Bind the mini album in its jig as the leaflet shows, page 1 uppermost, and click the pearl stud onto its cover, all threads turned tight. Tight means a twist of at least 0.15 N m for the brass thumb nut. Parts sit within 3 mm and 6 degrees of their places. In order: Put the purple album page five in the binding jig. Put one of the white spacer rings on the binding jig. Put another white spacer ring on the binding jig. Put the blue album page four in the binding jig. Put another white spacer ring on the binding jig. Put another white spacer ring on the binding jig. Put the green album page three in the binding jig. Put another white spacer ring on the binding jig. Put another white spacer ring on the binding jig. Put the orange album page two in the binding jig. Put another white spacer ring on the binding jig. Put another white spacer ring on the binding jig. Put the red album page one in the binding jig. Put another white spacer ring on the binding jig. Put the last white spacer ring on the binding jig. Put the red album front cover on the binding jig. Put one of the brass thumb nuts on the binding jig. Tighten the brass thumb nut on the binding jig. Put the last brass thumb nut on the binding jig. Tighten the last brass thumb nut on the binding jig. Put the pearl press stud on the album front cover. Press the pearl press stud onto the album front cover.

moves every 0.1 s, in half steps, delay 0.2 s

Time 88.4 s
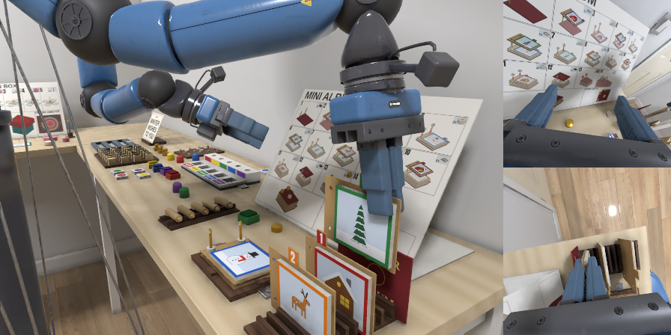C515 R536538348511598483414500450007e452486374 L505534431590543488504465406087e400518497

R465474577541528518500
R454498599544532521500
R449516610546532522500
R449530610547532524500
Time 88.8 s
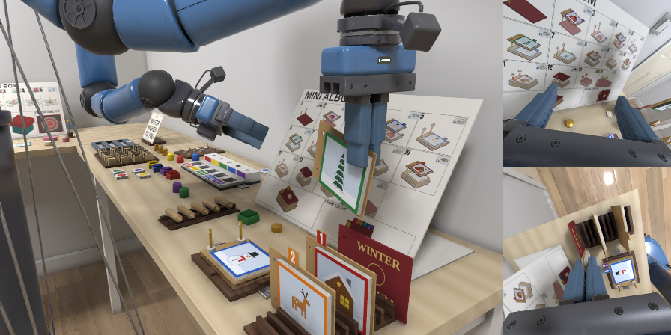C515 R531528360500600506406502465007e454483373 L505534431590543488504465406087e400518497

R452536609547532526500
R452542609545532525500
R452546609544532527500
R451550611546534528500
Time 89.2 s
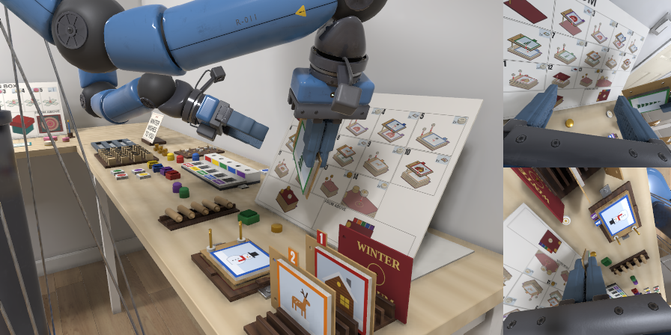C515 R520535384488591540401493488007e450488375 L505534431590543488504465406087e400518497

R454550609545532530500
R452542601544530529500
R456530587538528528500
R464516558529522521500
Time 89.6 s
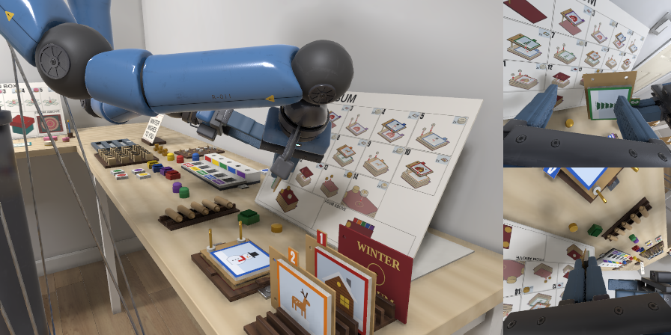C515 R510545408484569571404472505007e441497379 L505534431590543488504465406087e400518497

R477504529519514514500
R489500509510506507500
R497500503
hold
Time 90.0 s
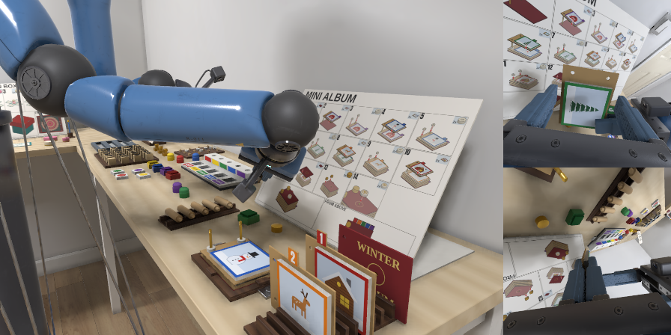C515 R503548419486552584410458512007e433503381 L505534431590542488504465406087e400518497

L500500500
L500500500
L506502500
L513504498
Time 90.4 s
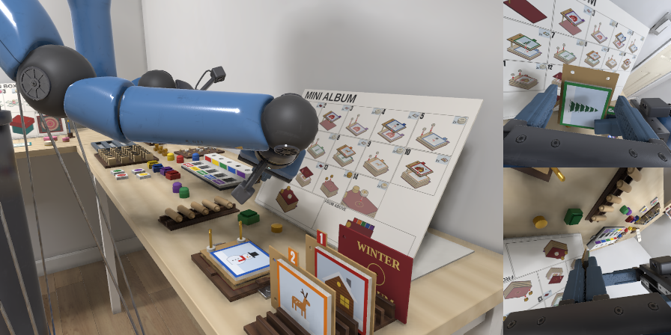C515 R503548419486551585410457512007e433503381 L505534431590543488504465406087e400518497

L515506498
L515506498
L513504498
L509504498500502500500
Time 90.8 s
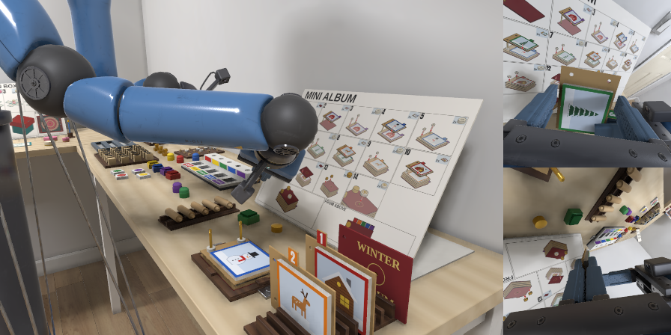C515 R503548419486551585410457512007e433503381 L508535430590543489505465406087e401518496

L506502500
L504502501500500500486
hold
hold
